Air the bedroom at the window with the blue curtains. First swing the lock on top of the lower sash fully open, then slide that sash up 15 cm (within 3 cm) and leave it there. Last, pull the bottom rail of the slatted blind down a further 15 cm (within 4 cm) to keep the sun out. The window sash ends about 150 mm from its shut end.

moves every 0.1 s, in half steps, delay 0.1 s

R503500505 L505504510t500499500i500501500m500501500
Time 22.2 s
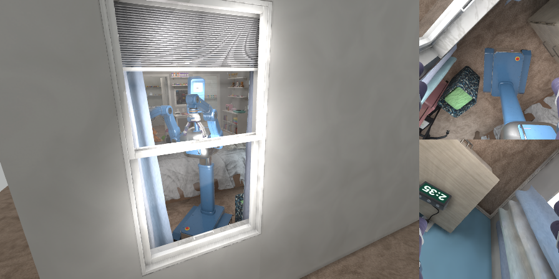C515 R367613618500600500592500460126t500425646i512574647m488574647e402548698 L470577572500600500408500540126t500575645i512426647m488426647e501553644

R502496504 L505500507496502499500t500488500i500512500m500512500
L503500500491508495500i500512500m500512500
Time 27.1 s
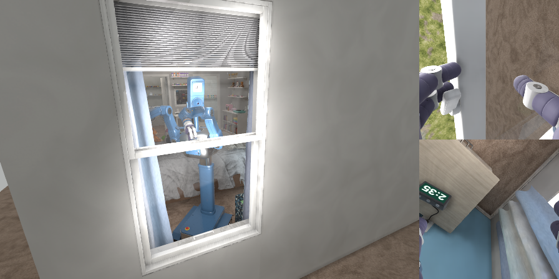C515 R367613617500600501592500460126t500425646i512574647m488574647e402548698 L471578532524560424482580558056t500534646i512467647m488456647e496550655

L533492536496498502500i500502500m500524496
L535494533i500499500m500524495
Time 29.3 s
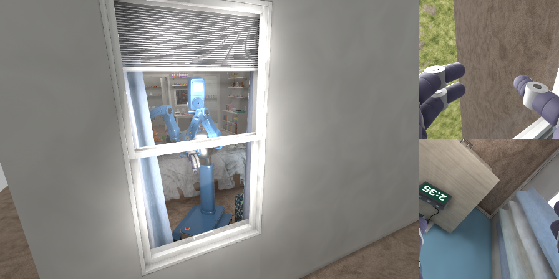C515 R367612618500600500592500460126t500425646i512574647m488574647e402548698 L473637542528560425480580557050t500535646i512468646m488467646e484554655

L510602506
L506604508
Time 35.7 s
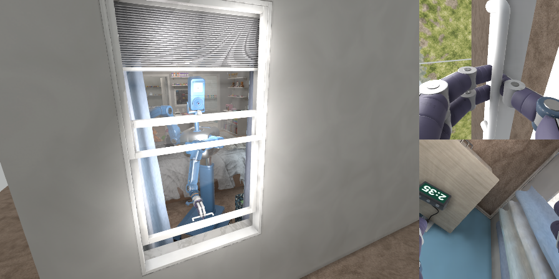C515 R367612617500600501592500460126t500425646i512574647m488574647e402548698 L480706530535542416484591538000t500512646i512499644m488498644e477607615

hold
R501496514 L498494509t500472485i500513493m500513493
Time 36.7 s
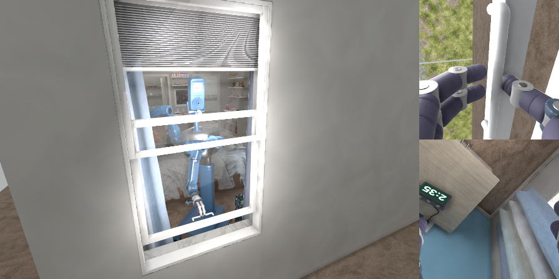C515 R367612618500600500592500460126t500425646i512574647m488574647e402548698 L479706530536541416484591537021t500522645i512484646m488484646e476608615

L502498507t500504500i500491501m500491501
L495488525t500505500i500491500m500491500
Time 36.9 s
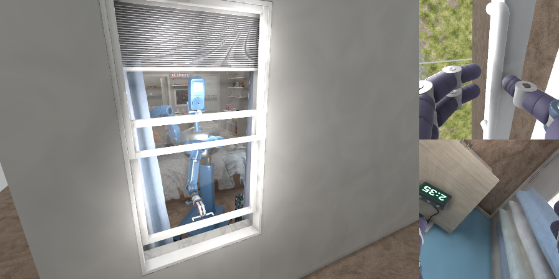C515 R367612618500600500592500460126t500425646i512574647m488574647e402548698 L480706530536541416484591538022t500522645i512483646m488483646e476608615

L488474542498500499500m500493500
L490450552495504496500t500510500i500489500m500489500
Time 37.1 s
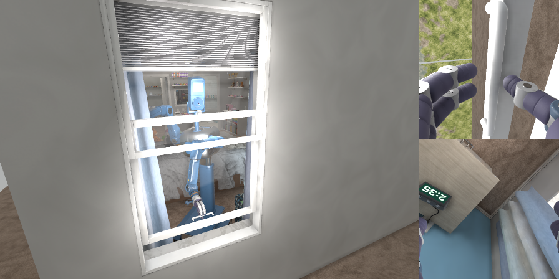C515 R367612618500600500592500460126t500425646i512574647m488574647e402548698 L478704534535541416484591537033t500526645i512476646m488476646e474605617

L500426552491506492500t500508500
L514408539486508488500
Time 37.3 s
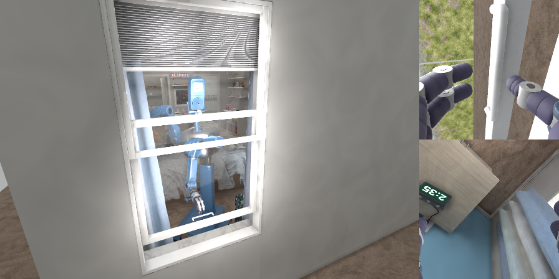C515 R367612618500600500592500460126t500425646i512574647m488574647e402548698 L478698538535538414487592536041t500530645i512472646m488472646e471598622

L525400524485510487500
L527396512483508486500
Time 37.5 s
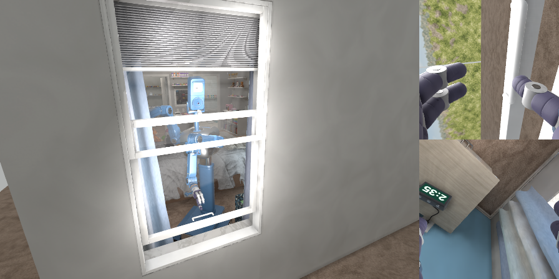C515 R367612619500600500592500460126t500425646i512574647m488574647e402548698 L479688542533532411492595531049t500534645i512468647m488468646e471590625

L525394508482508484500
L520392507480506486500
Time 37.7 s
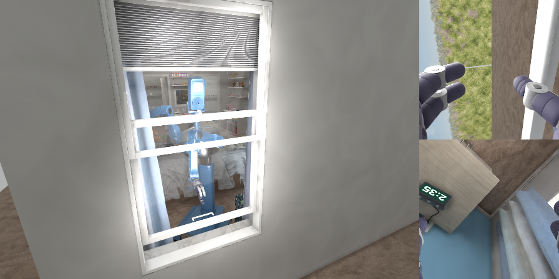C515 R367612618500600500592500460126t500425646i512574647m488574647e402548698 L482677542532525408498597526050t500534645i512468646m488467646e472584628

L516392506481504489500
L510394506481504489500
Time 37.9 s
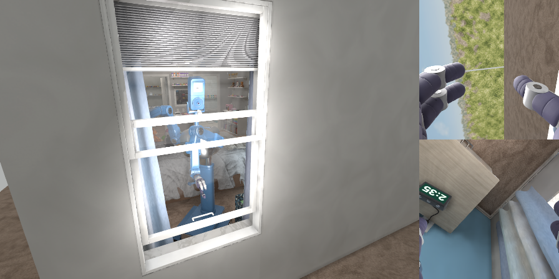C515 R367612618500600500592500460126t500425646i512574647m488574647e402548698 L484662543530515406505598517050t500534645i512467646m488467646e474577632

L509394505479504490500
L506392505478502492500
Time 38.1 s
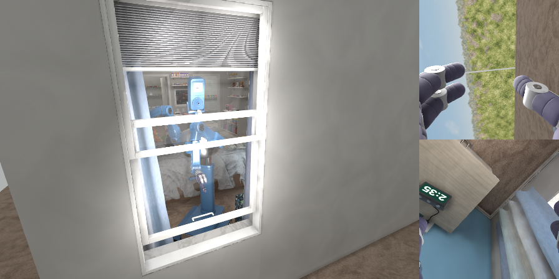C515 R367612618500600500592500460126t500425646i512574647m488574647e402548698 L485650543529507405509599510050t500534645i512467646m488467646e476571636

L503394503480502493500
L500394503478502492500
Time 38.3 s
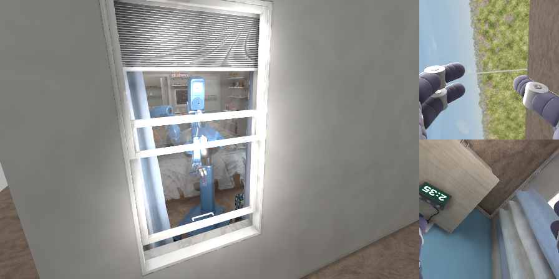C515 R367612618500600500592500460126t500425646i512574647m488574647e402548698 L486641543529501404511599504050t500534645i512467646m488467646e478566640

L499394504478500492500
L498390506480500493500
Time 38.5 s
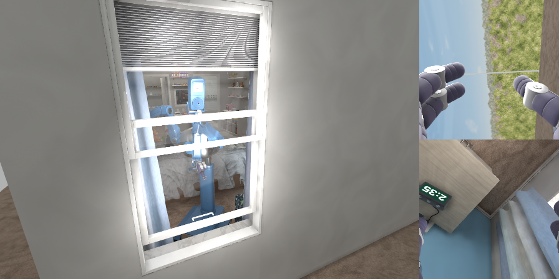C515 R367612618500600500592500460126t500425646i512574647m488574647e402548698 L486627543528490405515599494050t500534645i512467646m488467646e480562644

L496392507480500493500
L494392508478500495500
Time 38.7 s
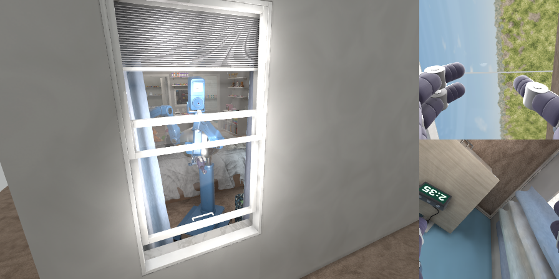C515 R367612618500600500592500460126t500425646i512574647m488574647e402548698 L485618543528485405517598489050t500534645i512467646m488467646e482558649

L492392506478500495500
L491396508478500495500
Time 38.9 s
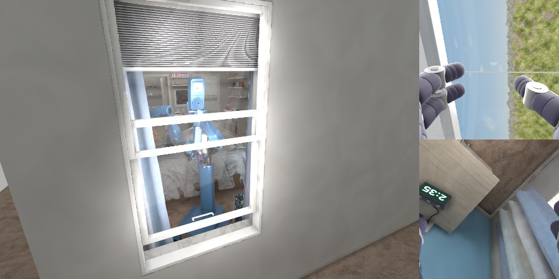C515 R367612618500600500592500460126t500425646i512574647m488574647e402548698 L485606544527477407519596481050t500534645i512467646m488467646e484555654

L491394508478498495500
L489394509480498496500
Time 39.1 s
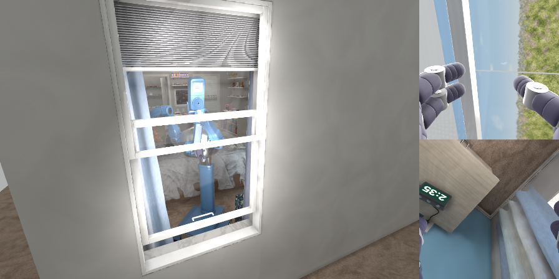C515 R367612618500600500592500460126t500425646i512574647m488574647e402548698 L484594544527469409521594474050t500534645i512467646m488467646e485553657

L488394511480500496500
L487392512480498496500
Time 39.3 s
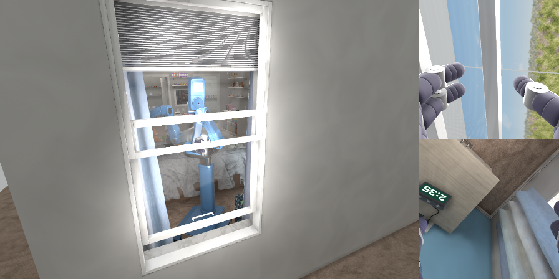C515 R367612618500600500592500460126t500425646i512574647m488574647e402548698 L483583545527462412523592467050t500534645i512467646m488467646e487551661

L484392513480498496500
L483394514480498496500
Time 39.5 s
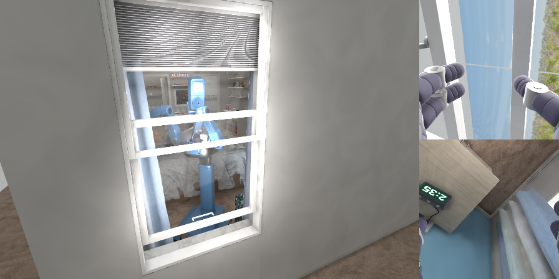C515 R367612618500600500592500460126t500425646i512574647m488574647e402548698 L481571546528455415525589461050t500534645i512467646m488467646e488550664

L483396514481498497500
L483392514481498497500
